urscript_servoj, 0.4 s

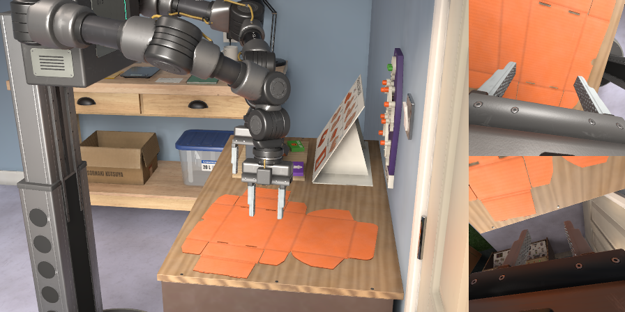R joints 87 16 -123 61 -64 8 48, 620 -268 163, 0 -14 -99, 100 2 0, 56. L joints 81 2 -109 74 -58 0 72, 528 -20 156, 0 -21 -98, -100 2 0, 96. Torso joints 925. Base. Camera 902 -1486 785, -26 90 -36, 96 27 -2
servoj([1.5247, 0.2715, -2.1513, 1.0710, -1.1250, 0.1390, 0.8358]) # right
rq_move(126) # right
servoj([1.4102, 0.0287, -1.8966, 1.2995, -1.0089, -0.0066, 1.2618]) # left
rq_move(32) # left
set_torso([0.925])
set_base([0.000, 0.000, 0.0000])

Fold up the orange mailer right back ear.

servoj([1.5241, 0.2709, -2.1517, 1.0671, -1.1249, 0.1407, 0.8331]) # right
rq_move(191) # right
